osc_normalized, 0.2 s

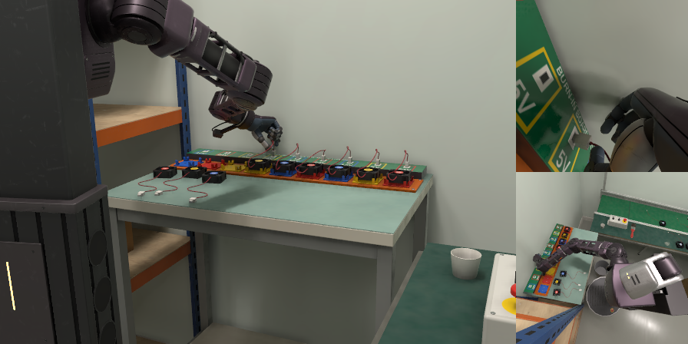R 612 -296 49, -4 -61 -79, 95 -26 15, 9, tips 14 25 90, 15 55 91, 6 37 62, -8 34 55, -18 33 50. Base. Camera -884 -584 379, 94 22 -25, 22 -98 -3

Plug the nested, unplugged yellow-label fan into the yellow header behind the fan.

[-0.002, -0.003, 0.008, 0.000, 0.000, 0.000, 0.78, 0.000, 0.000, 0.000, 0.000, 0.000, 0.000, 0.000, 0.000, 0.000, 0.000, 0.000, 0.000, 0.000, 0.000, 0.000, 0.000, 0.000, 0.000]
